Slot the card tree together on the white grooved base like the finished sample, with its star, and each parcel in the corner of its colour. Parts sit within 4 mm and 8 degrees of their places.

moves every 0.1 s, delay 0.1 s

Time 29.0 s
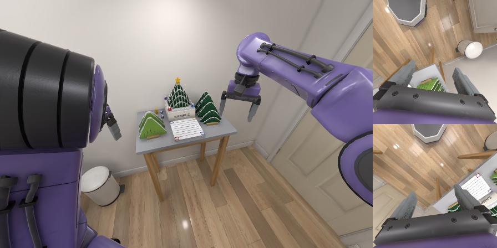C539 R550567350500600500406500534094e563525268 L423584345500600500406500534094e470509278 E519539

hold
R500497500 L500497500
R500490500e500491500 L500490500e500491500
R500481500e500482500 L500481500e500482500
R500474500e500474500 L500474500e500474500
R500474499e500473500 L500474499e500473500
R500479499e500476500 L500479499e500477501
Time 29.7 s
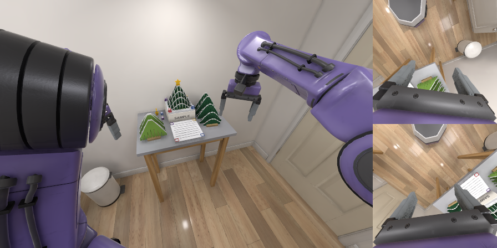C539 R550566350500600500406500534094e563525268 L423584345500600500406500534094e470509278 E519539

R500488500e500485499 L500488500e500486501
hold
hold
hold
hold
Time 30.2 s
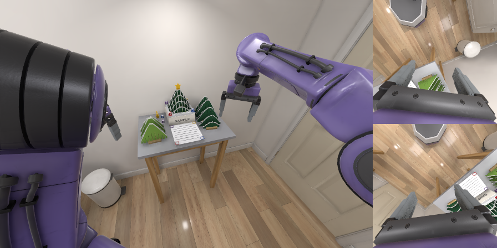C539 R550567350500600500406500534094e562525268 L423585345500600500406500534094e470509278 E519539

L500499499
hold
B505500499
B515500498
B527500497
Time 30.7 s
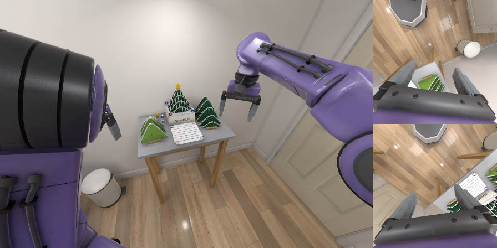C539 R550566350500600500406500534094e563525270 L423584345500600500406500534094e471509280 E519539

B538500496
B548500494
B556500492
B563499492
B568499491
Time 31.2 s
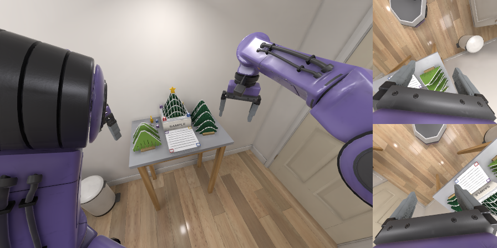C539 R550566350500600500406500534094e563525268 L423584345500600500406500534094e470509278 E519539

B571499492
B572500493
B572500493
B570499492
B565499490
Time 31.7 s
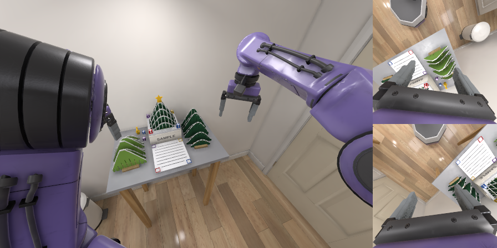C539 R550567350500600500406500534094e564525271 L423585345500600500406500534094e471509281 E519539

B558499493
B551500496
B542500496
B531500497
B520500497
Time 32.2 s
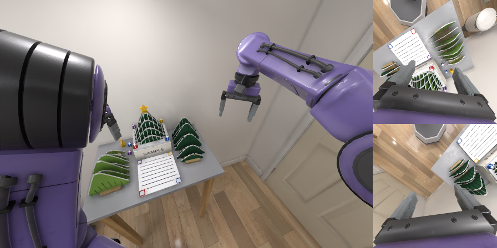C539 R550567350500600500406500534094e563525268 L423585344500600500406500534094e470509278 E519539

hold
B504500506
B504500517
B508500532
R498501503 L498501502 B512500545
